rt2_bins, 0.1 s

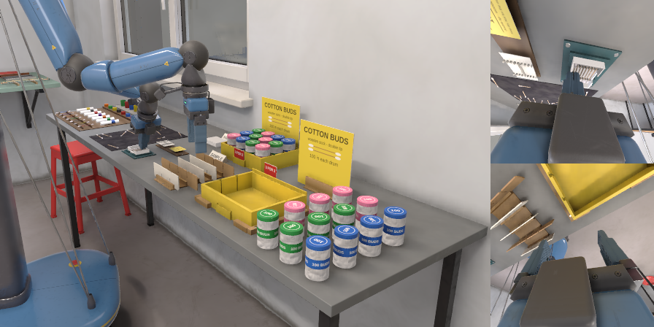R 483 -416 162, 0 0 -100, 0 -100 0, 94. L 373 76 27, -14 39 -91, -94 -34 0, 1. Base. Camera 275 -1599 511, 26 91 -32, 96 -28 -1

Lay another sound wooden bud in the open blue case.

0 128 128 128 128 128 128 0 128 128 128 128 128 128 221 128 128 128
